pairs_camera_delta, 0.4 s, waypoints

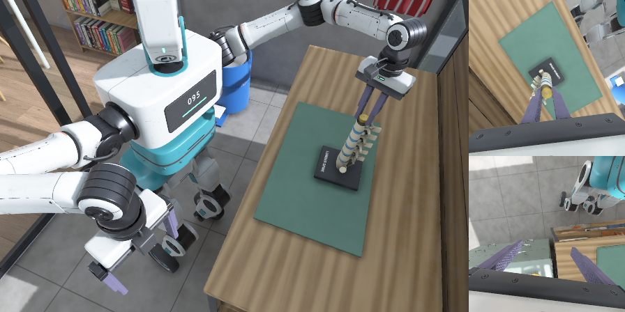R -173 205 608, -2 61 79, 60 -63 50, 128. L 377 -113 882, -2 61 79, -70 -58 43, 25. Base. Camera 889, 2 -61 -79

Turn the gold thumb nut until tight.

R: position x=+1 y=+0 z=+0 | L: position x=-1 y=-1 z=+1 rotation rx=-1.1 ry=+33.2 rz=+43.1 grip=-10 | base forward=+0 left=+0 turn_left=+0.0
